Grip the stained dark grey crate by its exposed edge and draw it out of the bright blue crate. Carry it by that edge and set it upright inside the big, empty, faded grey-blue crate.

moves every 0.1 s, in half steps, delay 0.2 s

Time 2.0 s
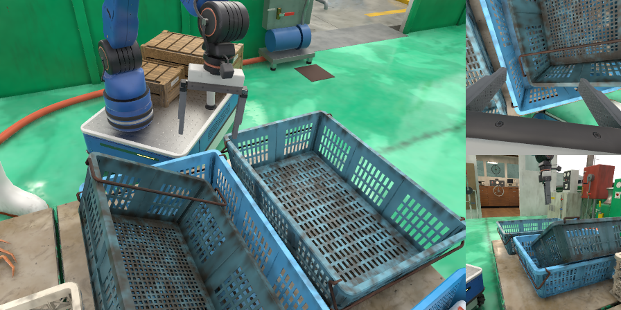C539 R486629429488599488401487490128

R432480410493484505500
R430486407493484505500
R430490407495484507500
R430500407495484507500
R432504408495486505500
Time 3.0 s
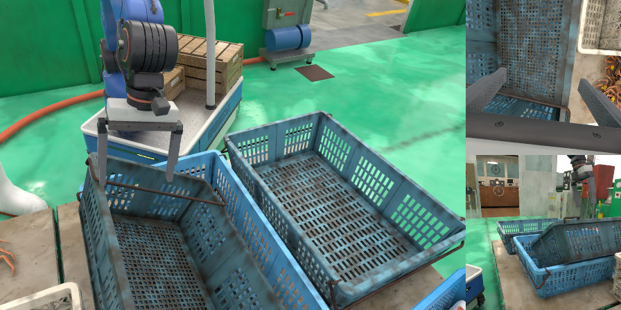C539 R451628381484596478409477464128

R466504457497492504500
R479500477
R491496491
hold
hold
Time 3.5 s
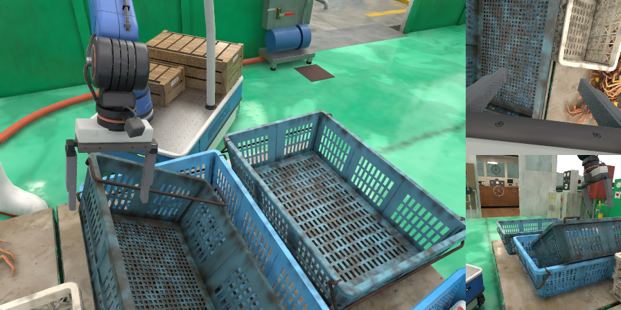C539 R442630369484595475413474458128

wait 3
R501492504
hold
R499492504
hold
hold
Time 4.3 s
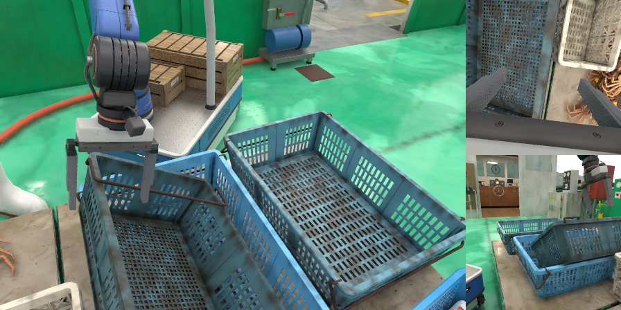C539 R442630369483595475413474458128

R498508498500500500460
R495524491500500500460
R490548484500500500460
R487564480
R485578478498500500460
R485582476
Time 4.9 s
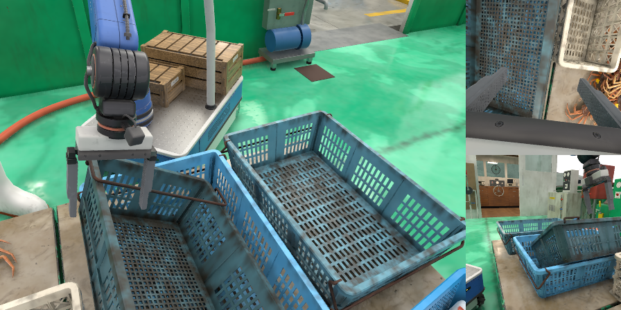C539 R441635367483595475413474458111

R485582478
R485578480
R486564484
R490550486
R493536489
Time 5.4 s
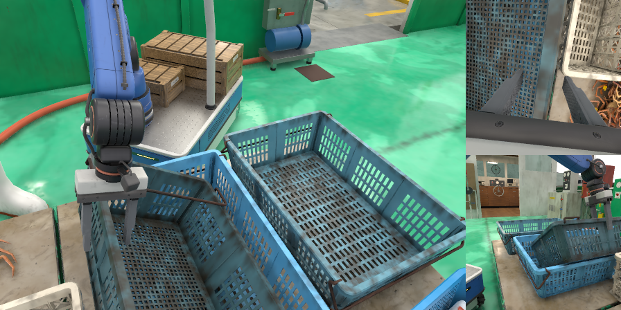C539 R437657361483595475413474459071

R493528493
R496512497
R498500500
hold
hold
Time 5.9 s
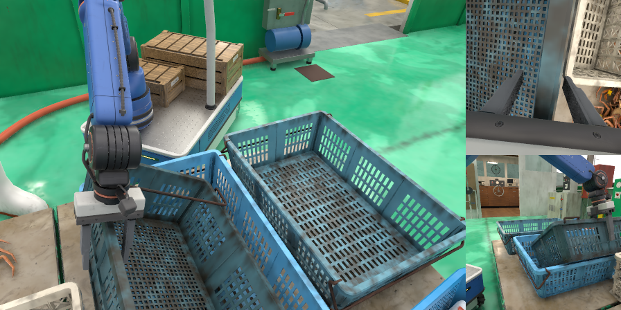C539 R436667358483595475413474459071

hold
hold
R498494500
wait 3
R500494502500500500460
R500494502500500500460
R500496502500500500460
hold
R500496502500500500460
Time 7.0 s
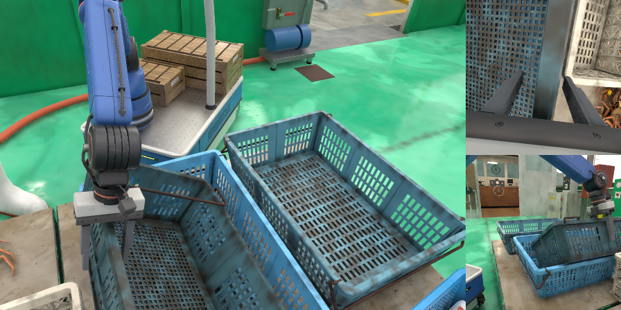C539 R435667358483595475413474458071

R498494502500500500469
hold
hold
R500494500
hold
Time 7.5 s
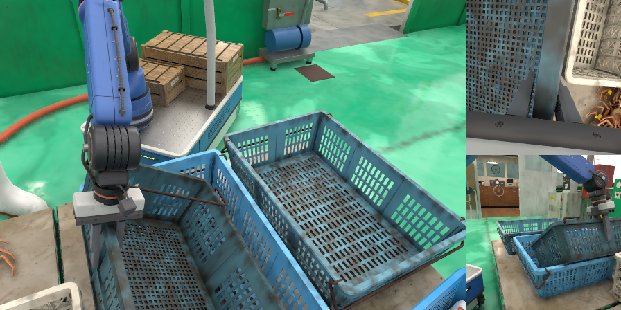C539 R435667358483595475413474458023

R502492502501500496500
R503486505503500494500
R507476507504500488500
R511462512506500483500
R516448516512500473500
R517438521517500466500
R519428521515500466500
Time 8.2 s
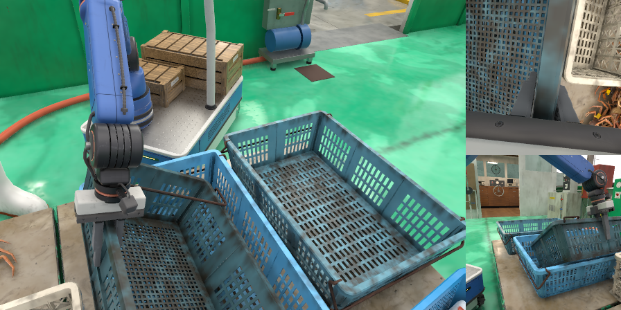C539 R436665359483595474413473459023

R525428524515502468500
R530434528515502466500
R532444529515502464500
R532444529515502466500
R535444527517502464500
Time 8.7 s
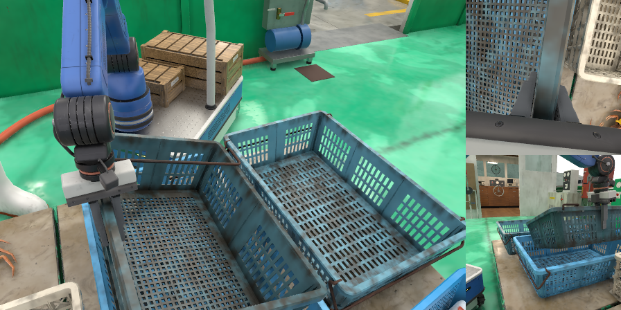C539 R442652364506599485410499456024

R529446526515502466500
R523452521512502469500
R520460519512502475500
R516468514513500478500
R511478510
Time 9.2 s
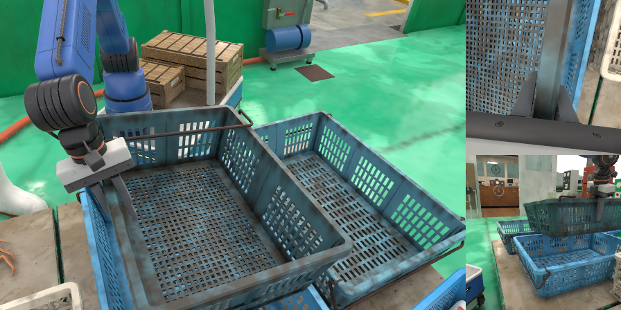C539 R449643370526596493412521457024

R505482505
R503484506506502485500
hold
hold
R511486510
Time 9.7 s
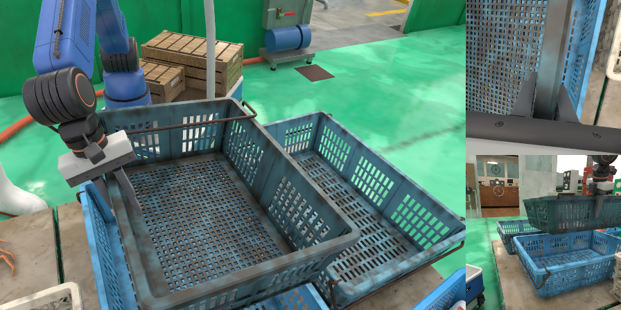C539 R451640371529596494412524458024

R524484517
R540482532
R549486539
R568484548
R583482558
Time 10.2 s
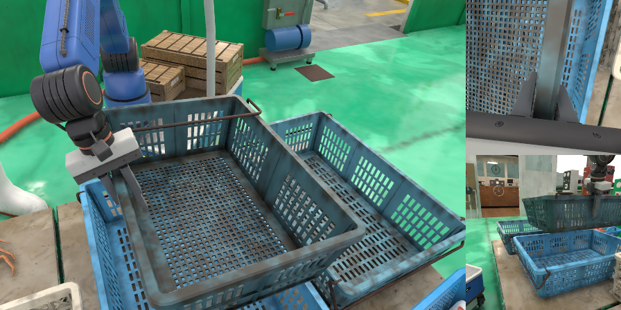C539 R455640374529595495413525458024

R590480565510498485500
R590480565
R592484565
R594482566
R593482570510498483500
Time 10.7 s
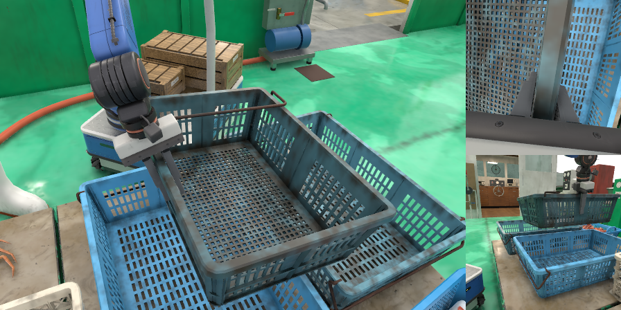C539 R474639387528596494412523458024

R594484568
R594486566
R594488566
R592490565510496485500
R592496567
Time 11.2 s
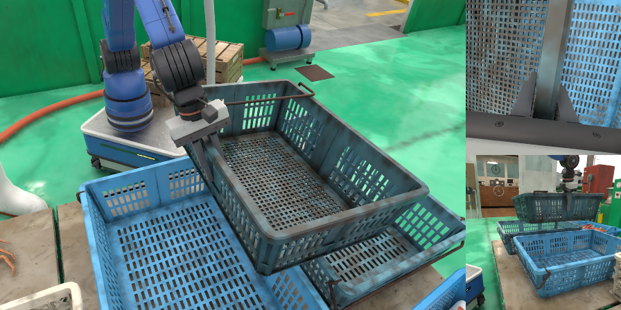C539 R498639403528596494412523458024

R594498568
R594498568508498483500
R592494565
R592496565
R590496563510498485500
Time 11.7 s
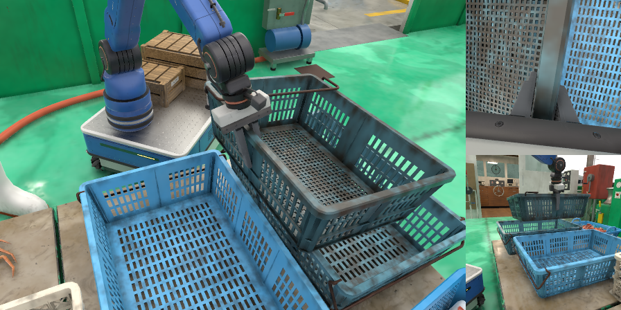C539 R521641418528596494413522457024

R586496560508498485500
R573492553
R560492545
R544490534
R529490524508498485500
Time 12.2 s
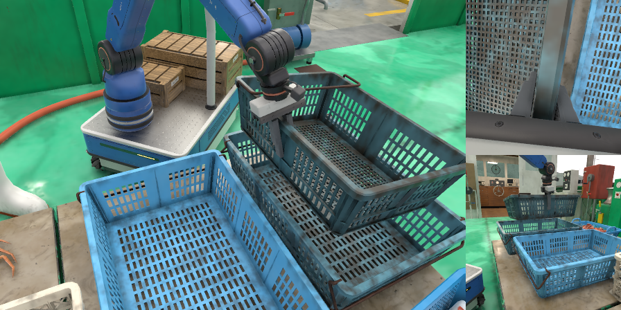C539 R543643433526596493412521457024

R516488514
R507486509511500481500
hold
hold
R500498502
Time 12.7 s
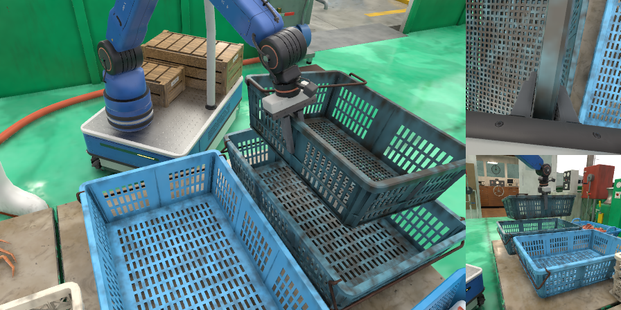C539 R549644438527596494413522456024

R499510504506500487500
R495530503508498489500
R490544501507498495500
R490562499504500499500
R492570501505498497500
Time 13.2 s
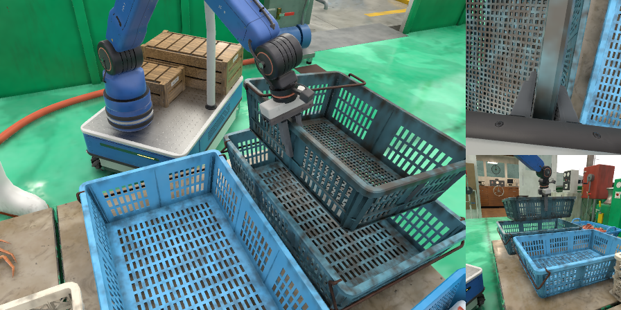C539 R549648437528596494413523456024

R488576502506498497500
R488576502506498499500
R492572503506498497500
R495570505507498495500
R499558508
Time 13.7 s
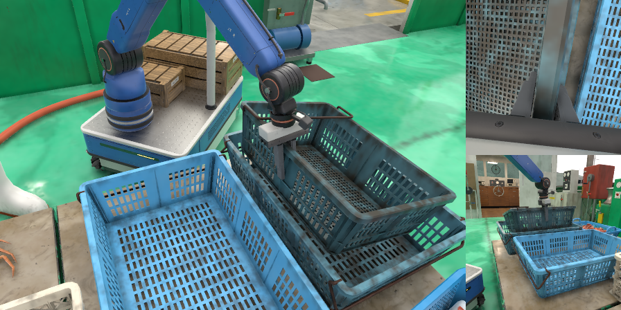C539 R545669435516598488411509455024

R503546506
R505534507
R507526507508498487500
R511522508508498485500
R513522510509498481500
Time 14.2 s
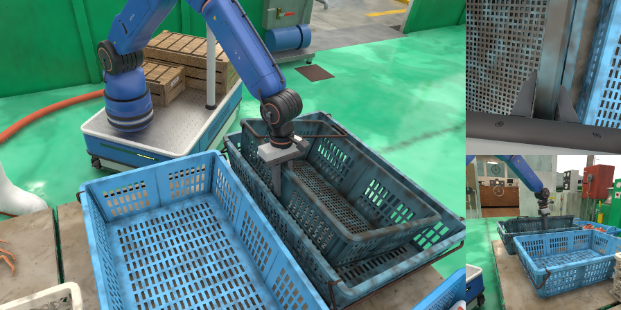C539 R545686435513598488411506455024

R511524510510500483500
R509522509510500485500
R507522507508500485500
R503524506508502485500
R502522502508502487500
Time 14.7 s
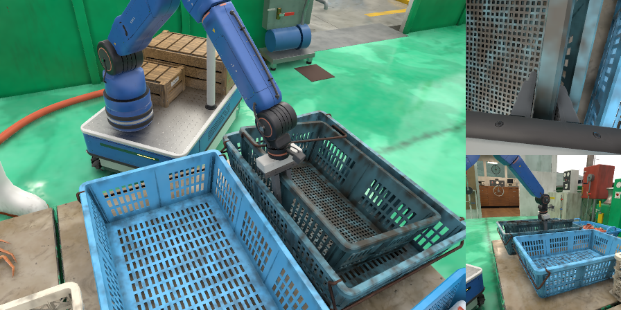C539 R547695436520598492412514454024

R500516502508502489500
R500504502
hold
hold
hold
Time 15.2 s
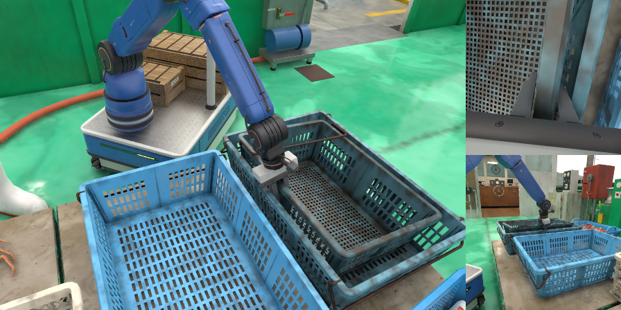C539 R548701437528596495414523455024

hold
R500488502505500491500
hold
hold
hold
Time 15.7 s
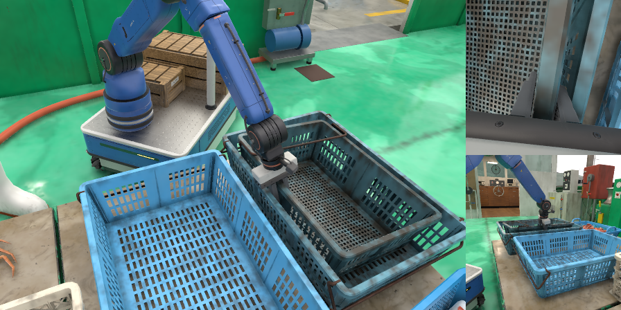C539 R548702436528596495414523455024

hold
R498488502505500491500
hold
hold
hold
R502496502500500500510
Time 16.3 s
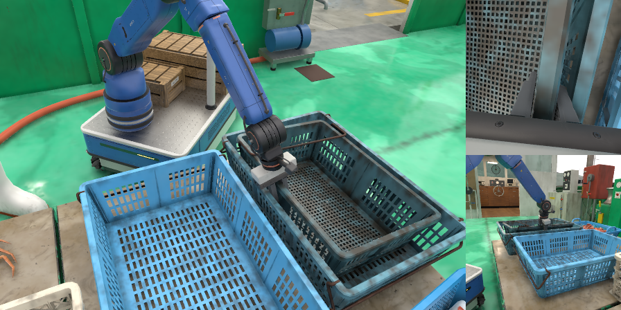C539 R547702436528596495414523455024

R504496503499502504506
R505498507499502506500
hold
hold
R498496502
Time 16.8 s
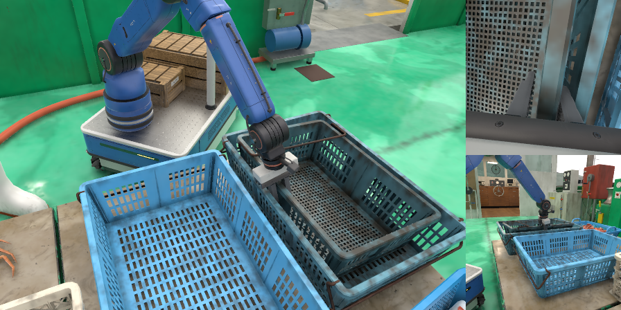C539 R548702436526596494413520455035

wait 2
R497494504
R498486502
R496474501
R492456499
R488442496
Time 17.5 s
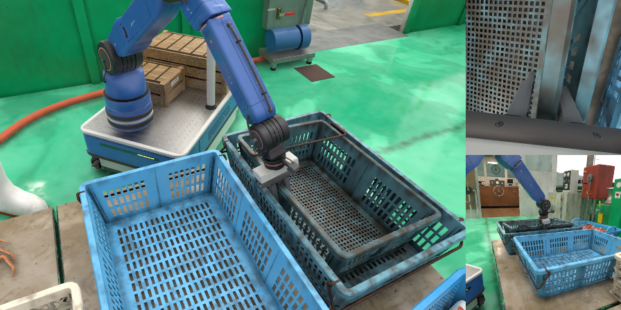C539 R548702437526596495413521455030

R487442494
R483446494
R481444491
R483442492
R488442496
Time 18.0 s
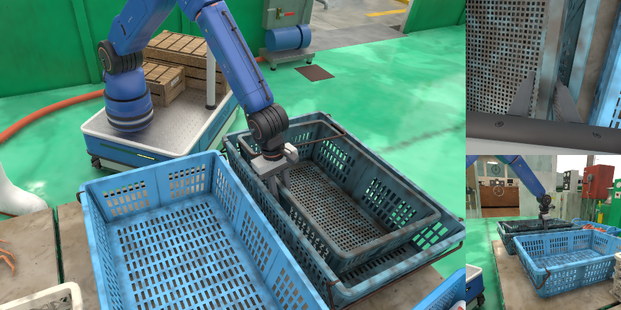C539 R545692436526596494413521455030

R490444497
R492452497
R494464497
R496478499
hold
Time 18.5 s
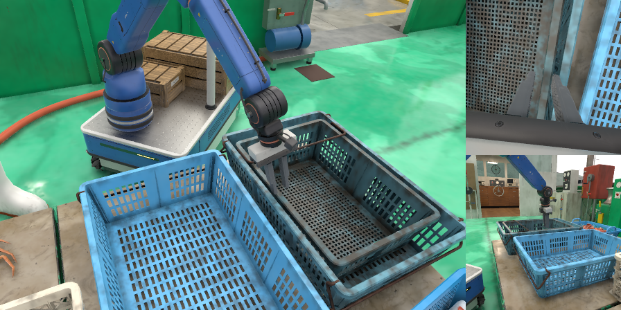C539 R542679434525597494413520455030

hold
hold
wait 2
R500484502500500500540
R500468502500500500540
R498446502500500500540
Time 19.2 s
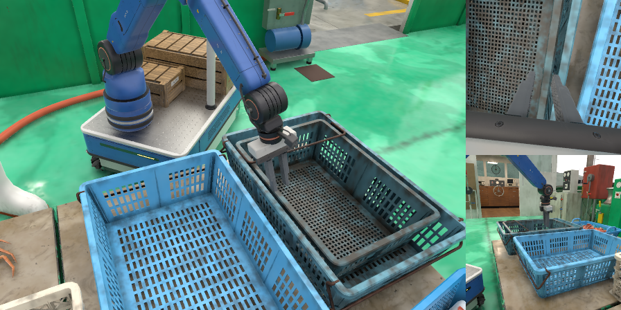C539 R542677434525597494413520455030

R498430502500500500540
R493414505500500500540
R488410512500500500540
R479408523500500500540
R472414530500500500518
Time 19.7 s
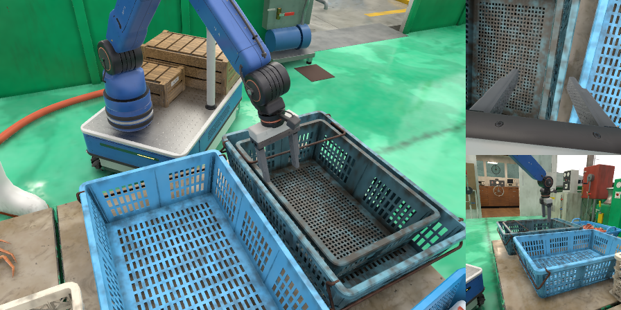C539 R541661434525597494413520455102

R469420532
R472432530
R479448523
R486464516
R491480509
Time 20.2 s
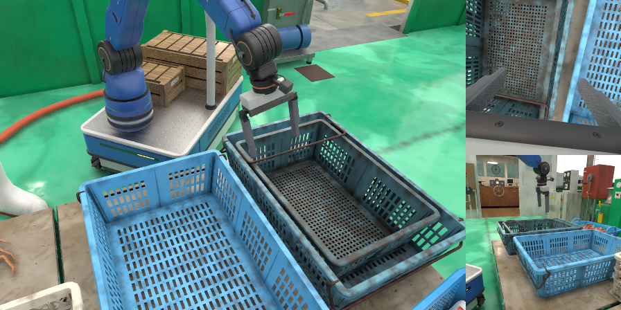C539 R534642441525597494413520455128

hold
hold
hold
hold
hold
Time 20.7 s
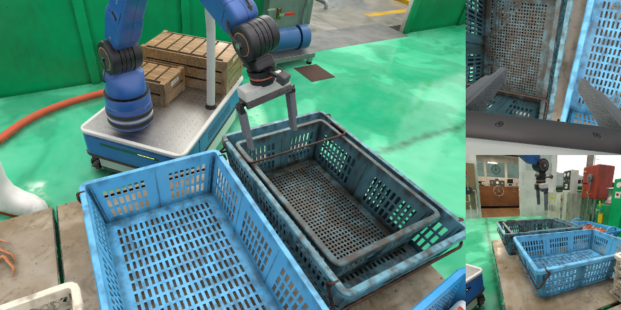C539 R533639442525597494413520455128

hold
hold
hold
hold
hold
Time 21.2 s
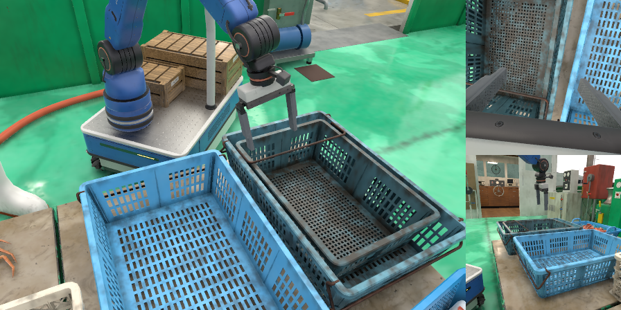C539 R533639442525597494413520455128

done
